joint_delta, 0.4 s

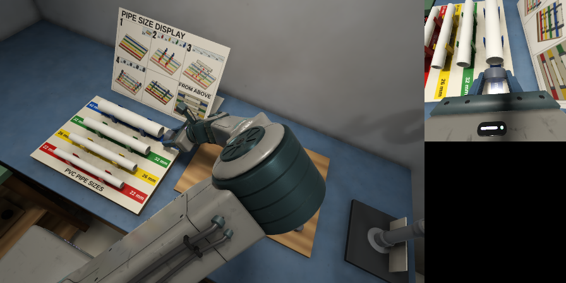R joints 38 57 42 105 17 36 -115, 557 97 861, 0 71 -71, 100 1 0, 47. Torso joints 535. Base. Camera 209 -158 1493, 53 17 -83, 43 -90 9

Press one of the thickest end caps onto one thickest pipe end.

R483493503504504487515490 B500500500
